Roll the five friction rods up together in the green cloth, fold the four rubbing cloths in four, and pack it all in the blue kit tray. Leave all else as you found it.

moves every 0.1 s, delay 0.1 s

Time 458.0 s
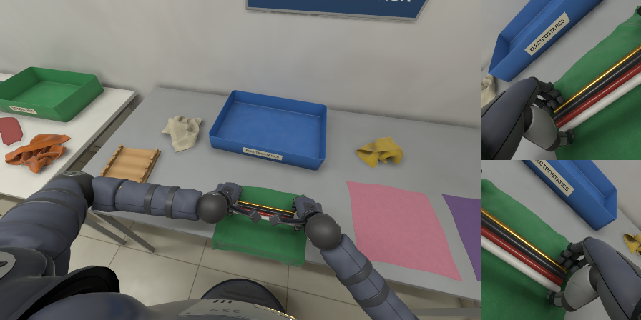C551 R547657310500600501517499598050t515514624i521580626m504580625r487576622l472578609e592627223 L495657321501600501473501404050t515485624i521419625m504421625r487423622l472422610e407598301 E510552

Ri500502500 L500504500
Ri500502500 Li500501500
Rt500498500 Li500502500m500496501
Ri500502500
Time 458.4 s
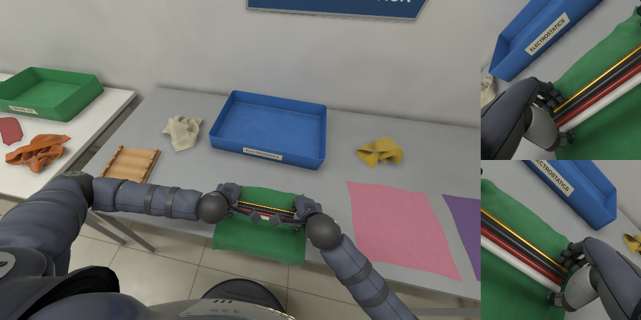C551 R547657310500600501517499598051t514514624i521580626m504581625r487577622l472578609e592627223 L495657321501600501473501404050t514485624i521419625m504420625r487423622l472421610e407598301 E510552

Rt501499500i500501500m500500501r500503500l501503500 Lt500498499i500502500m500497501r500501500l500501500
Ri500500499m500498500 L499504500499500501500i500503500m500498502
Rt501501500i500499500r500501500l500501500 Lt501500500i500501500m501499501r500499500l500498500
R500504500499501500500t501506500i500497500r500496500l500497500 Lt501496501i500502500m500500501r500501500l500501500
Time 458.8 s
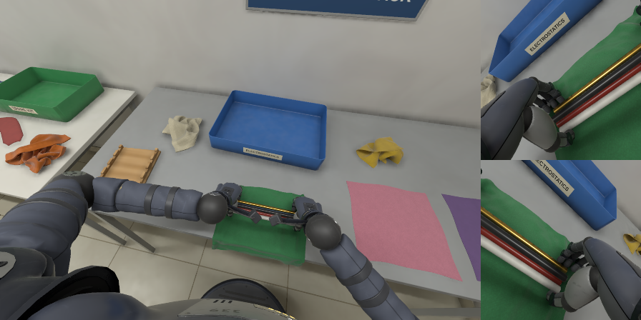C552 R547657310500600501517500598051t515514624i521580625m504580625r487579622l473581609e592627223 L495657321500600501473501404050t515485623i521420625m504420625r487423622l472421610e408598301 E510552

Rt501515499i500493500m500497500l500496500 Lt501489500i500505500m500502500r500502500
R500504500499500499500t502526495i499487498m500494499 Lt501481497i500510499m500504500
Rt503531492i499483497m500492498r500498500l500498500 Lt502473494i499515498m500507499l500501500
R501504501499500500500m500491498r500498500l500498500 Lt502473493i499516498m500508499r500501500l500502500
